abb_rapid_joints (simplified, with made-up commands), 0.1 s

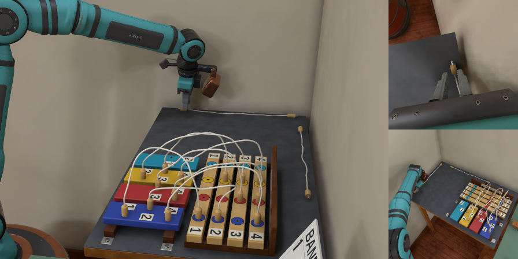R joints 4 11 98 15 68 30, 770 9 34, 7 23 -97, 62 75 22, 21. Base. Camera 45 -1278 642, 46 78 -43, 86 -51 0
MoveAbsJ [3.5,11.2,98.2,14.6,67.9,30.0], v10, fine, tool0;
g_MoveTo 20.5;
Set_base [0.0,0.0,0.0];

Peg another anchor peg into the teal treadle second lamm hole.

MoveAbsJ [3.2,11.7,99.2,14.9,66.7,29.9], v100, fine, tool0;
Set_base [-0.1,0.0,0.0];
